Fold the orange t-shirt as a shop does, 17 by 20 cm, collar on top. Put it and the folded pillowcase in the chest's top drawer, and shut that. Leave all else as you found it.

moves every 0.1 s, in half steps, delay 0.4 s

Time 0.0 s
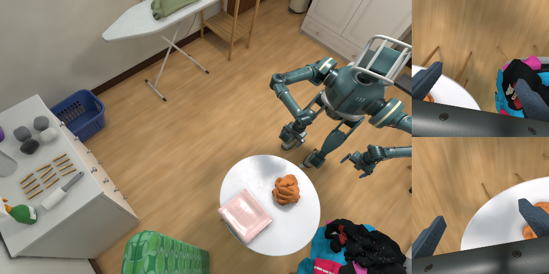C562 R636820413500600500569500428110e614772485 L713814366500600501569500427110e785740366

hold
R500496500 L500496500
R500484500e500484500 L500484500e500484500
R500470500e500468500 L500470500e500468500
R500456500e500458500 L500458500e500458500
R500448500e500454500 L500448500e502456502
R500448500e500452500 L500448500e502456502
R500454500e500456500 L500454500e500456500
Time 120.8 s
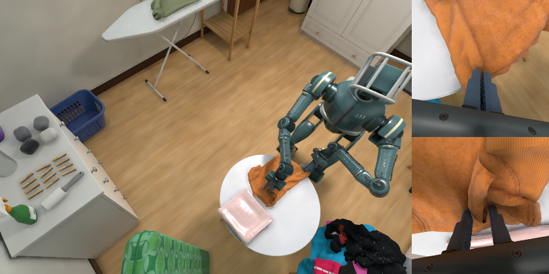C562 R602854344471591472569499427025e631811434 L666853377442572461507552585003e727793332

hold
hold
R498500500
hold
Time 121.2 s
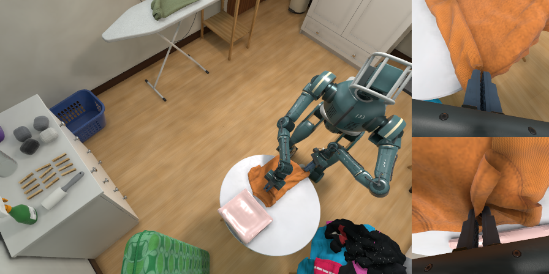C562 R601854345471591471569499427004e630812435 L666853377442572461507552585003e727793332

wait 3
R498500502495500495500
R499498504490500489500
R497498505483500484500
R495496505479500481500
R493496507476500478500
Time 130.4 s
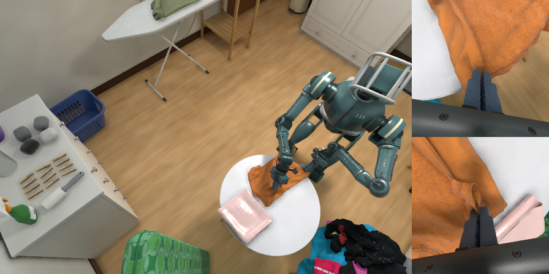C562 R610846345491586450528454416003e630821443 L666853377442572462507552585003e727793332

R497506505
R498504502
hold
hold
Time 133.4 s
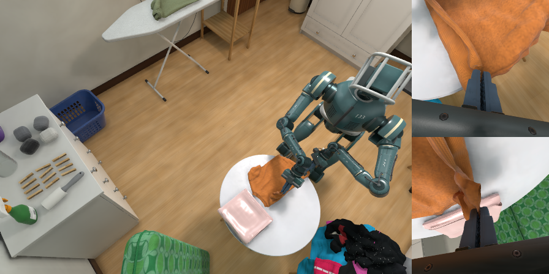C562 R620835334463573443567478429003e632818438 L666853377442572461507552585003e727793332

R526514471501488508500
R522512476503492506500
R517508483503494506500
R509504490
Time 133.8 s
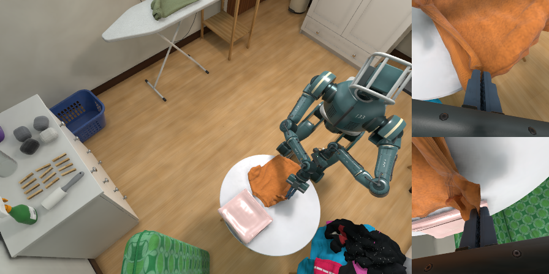C562 R626838328462572441573485434003e636816433 L666853377442572461507552585003e727793332

R502502498
hold
hold
hold
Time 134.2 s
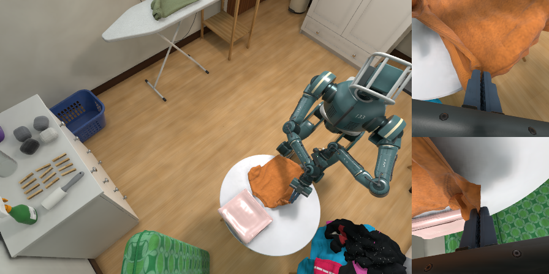C562 R630840324462571440578490438003e640815430 L666853377442572461507552585003e727793332

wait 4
R495500505499502496500
R488500512497506492500
R479498522496512487500
R474498527495516483500
R470498529495516481500e480508524
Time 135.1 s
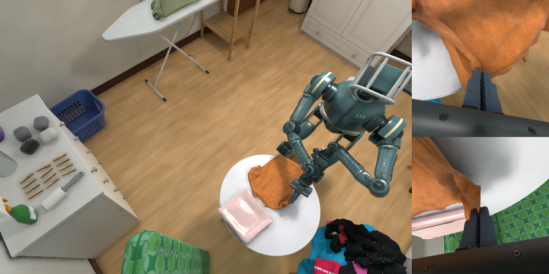C562 R630840324462571440578489438003e640815430 L666853377442572461507552585003e727793332

R468498529495516481500
R470502529496516478500
R472508529496518474500
R472512529495520472500
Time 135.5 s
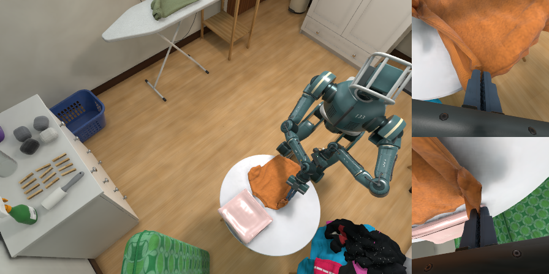C562 R626840328464573441570479432003e638817433 L666853377442572462507552585003e727793332

R472512527495520472500
R472512527497518472500
R474514527497518470500
R476516526497518470500
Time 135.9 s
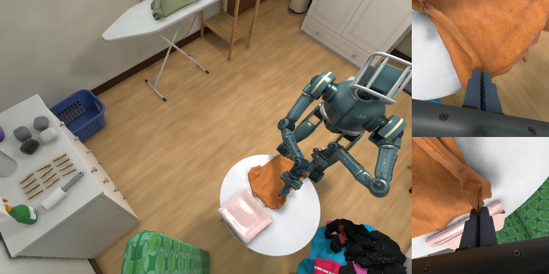C562 R620840334470577443556466425003e634820438 L666853377442572461507552585003e727793332

R476522524497516470500
R476526524497516472500
R477524522495516472500
R479524522490520477500
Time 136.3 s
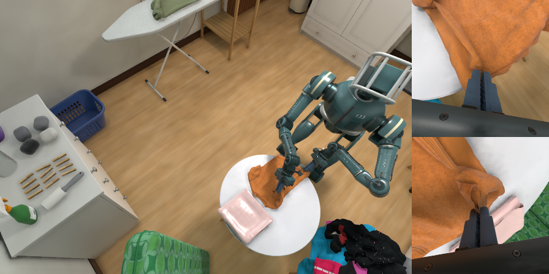C562 R614843340479581445537454419003e633822441 L666853377442572462507552585003e727793332

R479524522485522482500
R484522517486520488500
R490516512489516494500
R495508505
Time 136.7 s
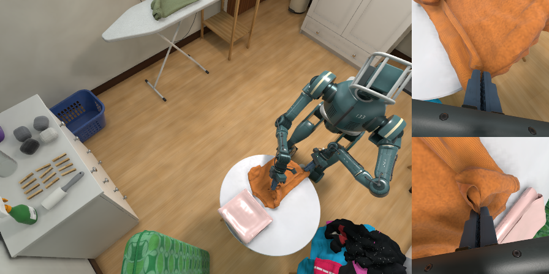C562 R610847344489582445520447417003e632825445 L666853377442572462507552585003e727793332

R496502503498504498500
hold
hold
hold
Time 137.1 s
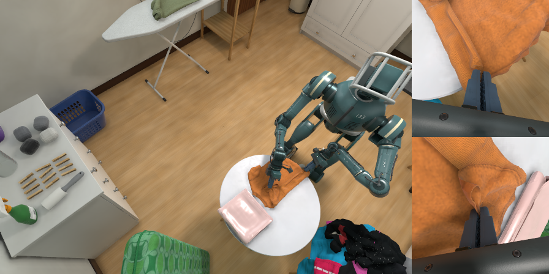C562 R606852348488578438502438421003e634831451 L666853377442572462507552585003e727793332

R498502502 L500502502
R495502505 L501506504
R493502507 L501506506
R493500505 L499506506
R496500503
hold
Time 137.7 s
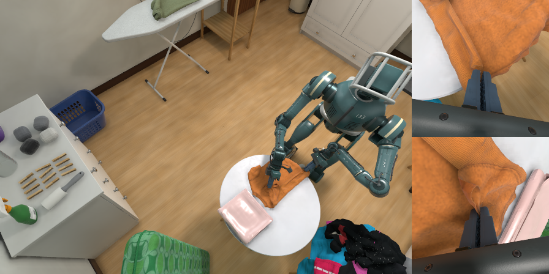C562 R606852348488578438501438422003e634831451 L666853377442572461507552585003e727793333

hold
hold
R500500500500500500515 L500500500500502500514
hold
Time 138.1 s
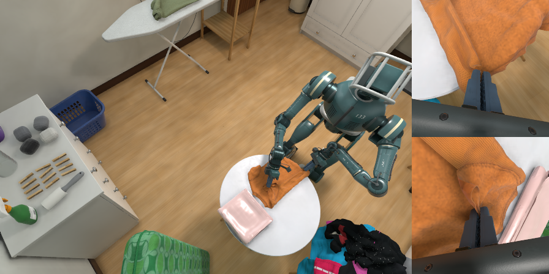C562 R605852350488578438501438422003e634831452 L666855378442572462507552585003e726794333

hold
hold
hold
hold
hold
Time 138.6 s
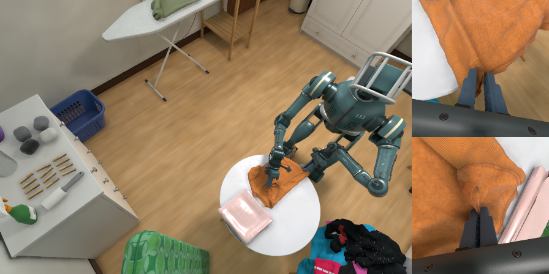C562 R605852350488578438501438422003e634831452 L666855378442572462508552585017e726794333

hold
hold
hold
R500494512e490502514 L509490505500500500505
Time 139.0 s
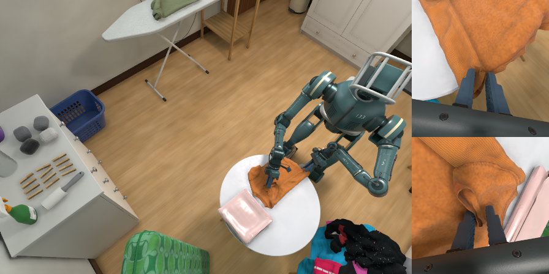C562 R605852350488578438501438422018e634831452 L666855378442572462508552585017e726794333

R498486525500498500506 L516480510500500500511
R494480537503496504500 L519472515
R490476540505492507508 L517470516
R486478539512486512500 L510474513
R483482531517482516504 L502480510
R482484527517480517500 L495484509
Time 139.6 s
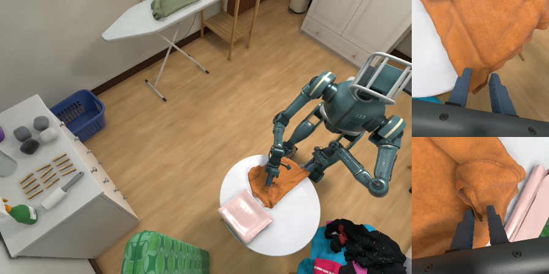C562 R604851353488578438502438422024e632832455 L668852379442572462508552585028e727794333

R482484527517480517504 L493486507500498500503
R480482528519480517500 L493486509
R480484528519478517504 L493484509
R480484528517478517500 L495484507
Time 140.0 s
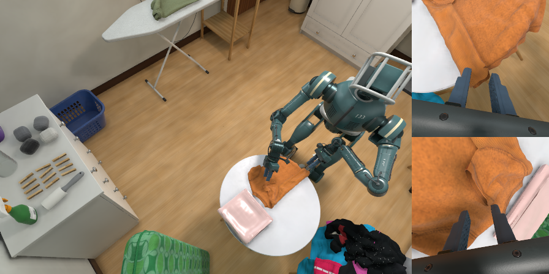C562 R601846361487582444516446417032e628830459 L670847382442572462508552585028e725792333

R480484528517480519505 L495486507
R480484526519480519500 L493486509
R478484526519480517504 L490486512500500500504
R474488525519478515500 L484488517
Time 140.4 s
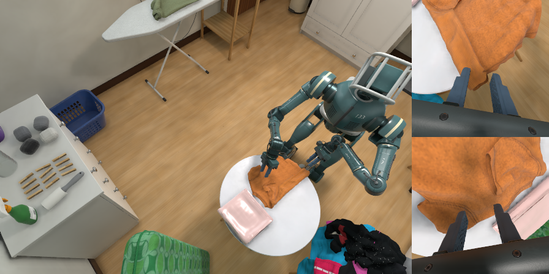C562 R597843367484587453535460415040e622826460 L668844384442572462508552585031e722791334

R469490523521478515504 L480490524
R469494523522478513500 L476492526
R471492521520480513500 L478492524500500500503
R475494518516484512500 L481494519
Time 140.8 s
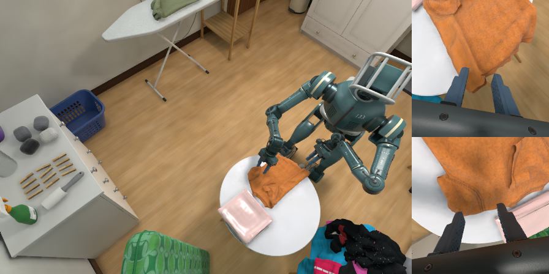C562 R593839372478590461552477418049e618821461 L667841386442572462508552585035e719790336

R482496513511488508500 L486496514
R491498508507494505500
L498498502
hold
